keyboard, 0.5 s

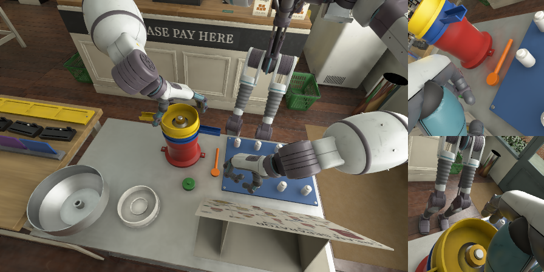R -73 499 508, -2 100 2, 87 1 50, 119, tips 22 -29 144, 30 145 142, 6 145 145. L 135 631 313, -16 96 -21, 78 0 -62, 16, tips 24 -33 133, 26 -83 135, 8 -54 93. Camera 712, 2 77 64, 100 -3 0

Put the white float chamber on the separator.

R> r26 thumb -3 3 1 index 0 -6 5 middle 0 -3 2
